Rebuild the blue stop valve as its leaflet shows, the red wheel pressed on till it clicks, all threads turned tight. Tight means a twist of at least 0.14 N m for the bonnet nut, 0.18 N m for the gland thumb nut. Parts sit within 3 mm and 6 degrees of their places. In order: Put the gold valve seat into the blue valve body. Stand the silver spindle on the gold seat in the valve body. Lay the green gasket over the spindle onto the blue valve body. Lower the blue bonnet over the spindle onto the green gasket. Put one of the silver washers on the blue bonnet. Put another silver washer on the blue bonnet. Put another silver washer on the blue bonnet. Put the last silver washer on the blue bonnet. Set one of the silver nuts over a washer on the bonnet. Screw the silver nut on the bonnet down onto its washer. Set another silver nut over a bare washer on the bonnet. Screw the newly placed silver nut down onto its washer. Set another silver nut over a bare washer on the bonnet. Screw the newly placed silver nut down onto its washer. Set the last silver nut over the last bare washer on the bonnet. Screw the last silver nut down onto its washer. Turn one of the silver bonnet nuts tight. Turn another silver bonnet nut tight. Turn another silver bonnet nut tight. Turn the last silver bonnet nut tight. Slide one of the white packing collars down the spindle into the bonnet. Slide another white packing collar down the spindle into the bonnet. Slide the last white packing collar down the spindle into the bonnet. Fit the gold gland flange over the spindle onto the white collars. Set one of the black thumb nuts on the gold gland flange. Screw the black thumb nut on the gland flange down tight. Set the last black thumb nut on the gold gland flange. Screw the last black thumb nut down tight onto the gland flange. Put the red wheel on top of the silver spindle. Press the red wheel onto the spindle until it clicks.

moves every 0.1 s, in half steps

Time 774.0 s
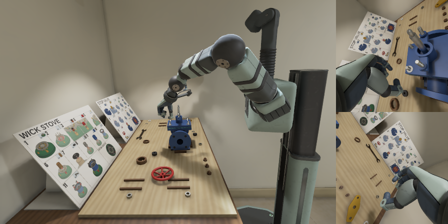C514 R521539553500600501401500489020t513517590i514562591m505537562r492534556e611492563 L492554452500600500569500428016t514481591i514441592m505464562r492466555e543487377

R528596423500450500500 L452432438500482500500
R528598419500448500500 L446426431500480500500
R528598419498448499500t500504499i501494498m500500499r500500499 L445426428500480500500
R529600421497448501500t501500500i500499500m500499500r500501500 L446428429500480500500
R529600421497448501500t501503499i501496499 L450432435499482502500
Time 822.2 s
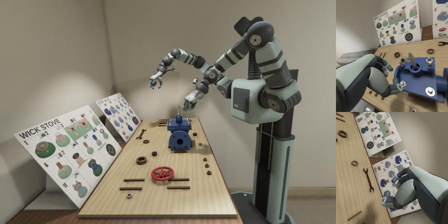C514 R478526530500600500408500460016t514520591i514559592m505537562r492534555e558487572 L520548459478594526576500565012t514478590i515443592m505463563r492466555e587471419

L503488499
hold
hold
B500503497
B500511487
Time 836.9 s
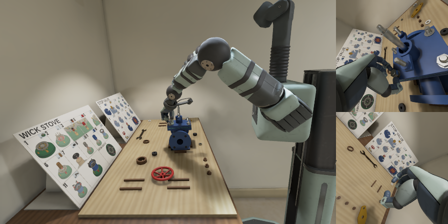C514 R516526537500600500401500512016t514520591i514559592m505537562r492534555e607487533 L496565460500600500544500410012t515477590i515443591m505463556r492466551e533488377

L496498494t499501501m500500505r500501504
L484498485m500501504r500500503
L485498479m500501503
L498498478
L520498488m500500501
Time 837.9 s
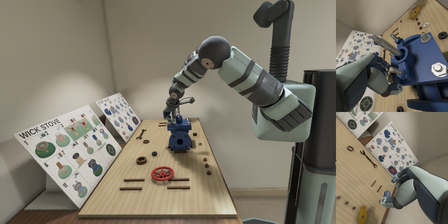C514 R516526538500600500401500512016t514520591i514559592m505537562r492534555e607487533 L498564462500600500544500410012t514478591i514443592m505464562r492466555e533488379

L459502469
L482502458t498497499
L521500474i500499500e501500475
L551496503
L544498524
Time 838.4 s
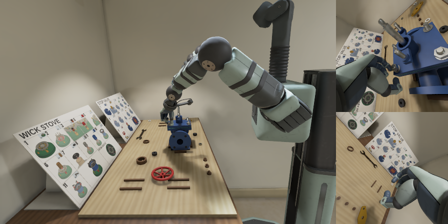C514 R516526537500600500401500512016t514520591i514559592m505537562r492534555e607487533 L496565456499600500546501411013t514477590i514440593m505464562r492466555e533488374

L524500542t500501500
L488500525i501506498
L457498496
L459500469i500501500
L483502457
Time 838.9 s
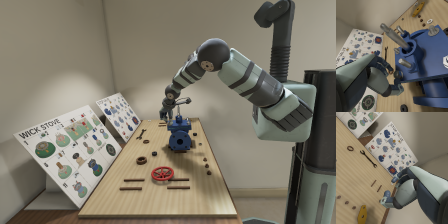C514 R516526538500600500401500512016t514520591i514559592m505537562r492534555e607487533 L493564459500600500544500410014t515480591i515444591m505464562r492466555e532489377

L521500474t499498500
L549496502
L544498526
L526500543
L488500525i501506498
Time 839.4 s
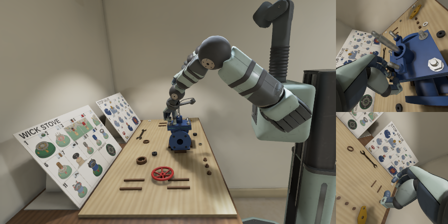C514 R516526537500600500401500512016t514520591i514559592m505537562r492534555e607487533 L499565461500600500544500410012t514478591i514442592m505464562r492466555e533487378

L457498494i500502499
L459502469
L480502458i500499500
L519500473
L551496503
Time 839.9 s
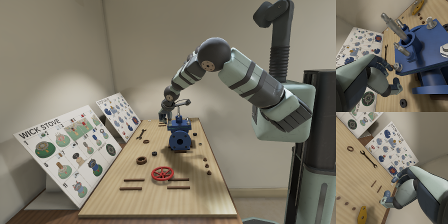C514 R515527537500600500401500512016t514520591i514559592m505537562r492534555e607487533 L494565456500600500544500410012t514478591i514443591m505464562r492466555e533488375

L546496525
L525500540i501504499
L486500525i501506499e485516526
L455500495
L459502469i500501500
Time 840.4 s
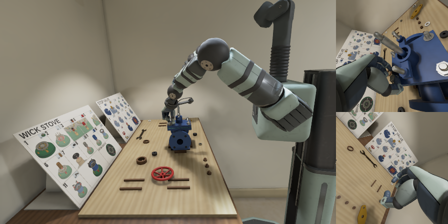C514 R517526538500600500401500512016t514520591i514559592m505537562r492534555e607487533 L496565462500600500544500410014t517480591i514444592m505464562r492466555e532489379

L482502458
L521500474i500499500
L551496503
L545496527
L524498542i501504499
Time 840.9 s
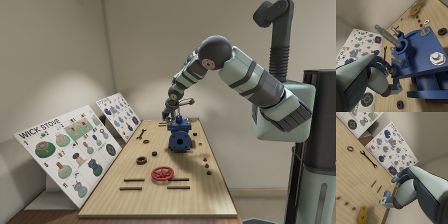C514 R516526537500600500401500512016t514520591i514559592m505537562r492534555e607487533 L499565459500600501544501410014t514478591i514439593m505464562r492466555e533487376

L485500522i501506498
L455500493i500502499
L459502469
L482502458
L521500474
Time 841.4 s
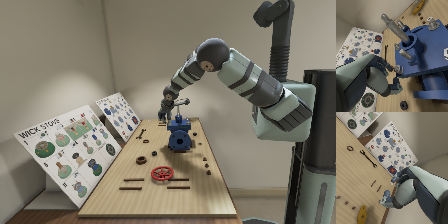C514 R516527537500600500401500512016t514520591i514559592m505537562r492534555e607487533 L493565457500600500544500410012t514478591i514444591m505464562r492466555e532489376

L549496502
L545496527
L526500543
L488500525
L457498494
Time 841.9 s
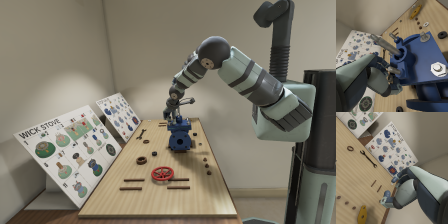C514 R517526538500600500401500513016t514520591i514559592m505537562r492534555e607487533 L498565462500600500544500410012t514478591i514443591m505464562r492466555e533488379

L459502469
L480502458e494510467
L519500473
L551496503
L545496527
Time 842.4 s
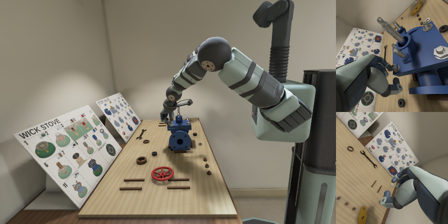C514 R515526537500600500401500512016t514520591i514559592m505537562r492534555e607487533 L496565456499600500546501411013t514478591i514440592m505464562r492466555e533488374

L526500543
L489500523
L457500494
L458500470
L480500458
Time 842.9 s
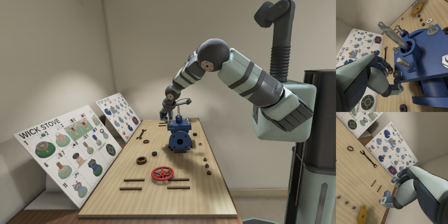C514 R516526538500600500401500512016t514520591i514559592m505537562r492534555e607487533 L493565459500600500544500410013t515479591i514443591m505464562r492466555e532489378

L519502473
L551498503
L545496527
L527498541
L489500523
